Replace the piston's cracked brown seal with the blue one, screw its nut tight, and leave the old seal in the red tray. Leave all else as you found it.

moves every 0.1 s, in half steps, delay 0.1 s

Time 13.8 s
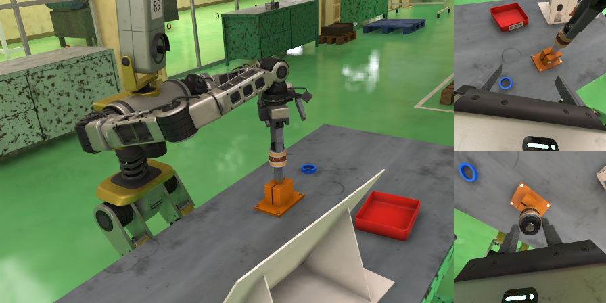C524 R520616522500600500512500401047e459579489 L532614566521567428404500473110e505602671

R500500500500600500500
R500500500500608500500
R500500500500608500500
R500500500500610500500
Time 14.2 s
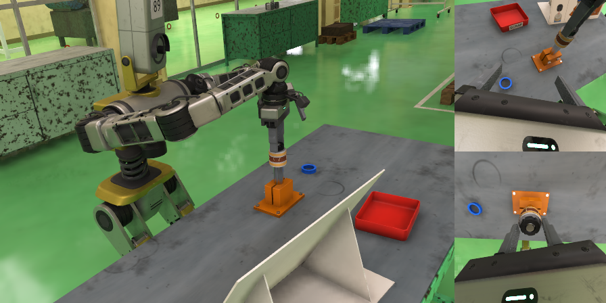C524 R520616522500600500451500413047e459578489 L532614566521567428404500473110e505602671

R500500500500610500500
R500500500500610500500
R500500500500610500500
R500500500500608500500
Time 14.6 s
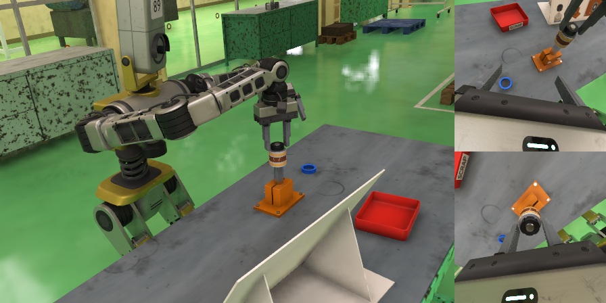C524 R520616522500600500401500488047e458577489 L532614566521567428404500473110e505602671

R500500500500608500500
R500500500500610500500
R500500500500610500500
R500500500500610500500
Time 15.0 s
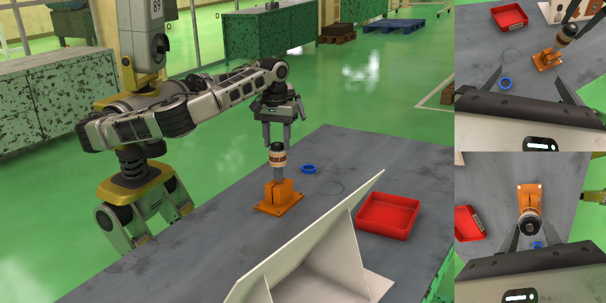C524 R520616522500600500418500557047e458576489 L533614566521567428404500473110e505602671

R500500500500608500500
R500500500500608500500
R500500500500610500500
R500500500500610500500
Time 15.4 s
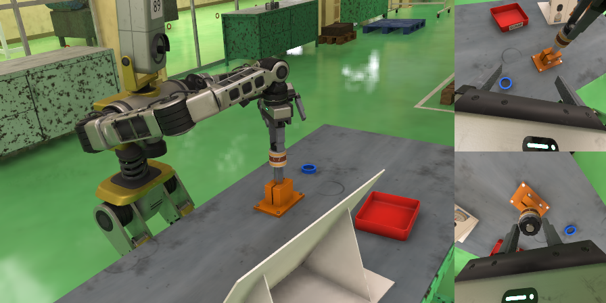C524 R520616522500600500497500600047e458575489 L532614566521567428404500473110e505602671

R500500500500608500500
R500500500500608500500
R500500500500610500500
R500500500500610500500e496484502
